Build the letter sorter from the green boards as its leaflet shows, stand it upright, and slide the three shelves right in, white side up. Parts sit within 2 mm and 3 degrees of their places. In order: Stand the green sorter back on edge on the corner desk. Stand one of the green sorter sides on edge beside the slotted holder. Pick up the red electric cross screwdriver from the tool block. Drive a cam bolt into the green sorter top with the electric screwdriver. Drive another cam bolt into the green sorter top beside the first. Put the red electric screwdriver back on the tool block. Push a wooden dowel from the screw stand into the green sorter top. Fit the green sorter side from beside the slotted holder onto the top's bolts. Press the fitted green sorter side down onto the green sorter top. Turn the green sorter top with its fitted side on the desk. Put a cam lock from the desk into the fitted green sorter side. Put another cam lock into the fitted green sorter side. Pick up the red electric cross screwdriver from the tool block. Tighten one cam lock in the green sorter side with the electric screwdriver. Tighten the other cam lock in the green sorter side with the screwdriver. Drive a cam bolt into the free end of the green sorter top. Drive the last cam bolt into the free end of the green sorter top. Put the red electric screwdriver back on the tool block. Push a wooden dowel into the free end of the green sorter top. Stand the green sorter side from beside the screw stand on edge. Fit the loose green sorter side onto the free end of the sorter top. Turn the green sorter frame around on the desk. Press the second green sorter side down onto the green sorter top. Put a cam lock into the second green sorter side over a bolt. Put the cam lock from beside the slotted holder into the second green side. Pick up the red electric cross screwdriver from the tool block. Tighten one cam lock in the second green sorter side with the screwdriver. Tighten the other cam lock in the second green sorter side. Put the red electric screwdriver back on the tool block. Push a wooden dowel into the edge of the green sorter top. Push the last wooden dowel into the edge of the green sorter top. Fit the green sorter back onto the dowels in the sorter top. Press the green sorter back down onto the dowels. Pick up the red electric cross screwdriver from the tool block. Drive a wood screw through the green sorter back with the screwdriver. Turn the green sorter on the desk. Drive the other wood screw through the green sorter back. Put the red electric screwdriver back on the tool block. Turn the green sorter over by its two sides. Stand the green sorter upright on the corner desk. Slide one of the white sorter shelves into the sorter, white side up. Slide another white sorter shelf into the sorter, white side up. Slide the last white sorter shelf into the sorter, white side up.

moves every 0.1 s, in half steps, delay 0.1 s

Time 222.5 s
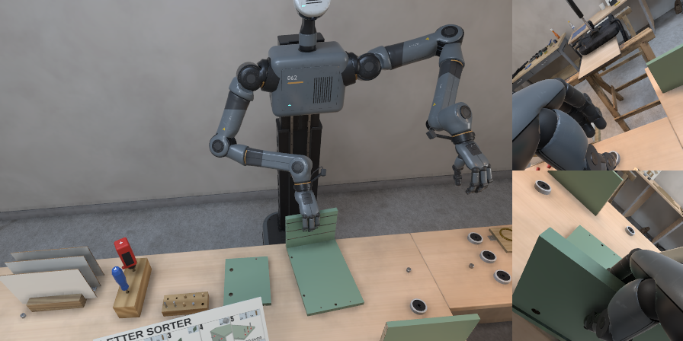C539 R541737464500600500514500401009t517535623i525560624m506561624r486562621e458694536 L656686451503599486468514594030t517477624i526430625m506430625r485429621e670612564

R540496512498534501500
R531496510
R519498506500500500500
R507498503501486497500
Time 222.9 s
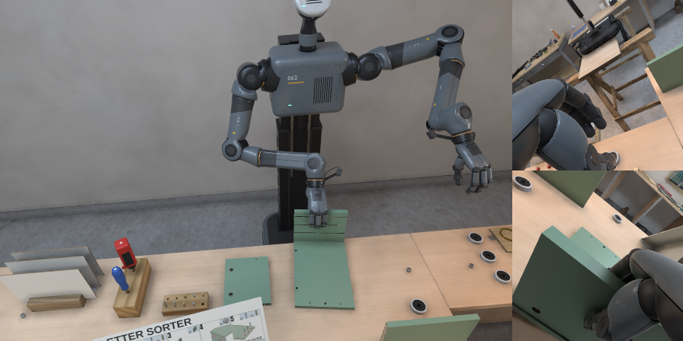C539 R549737467500600500497500400009t518535623i525561625m506561624r486560621e470699536 L656686451503599486468514594030t517477624i526430625m506430625r485429621e670612564

R501500502501480497500
R498500501i498472486
R499500503500496500500
hold
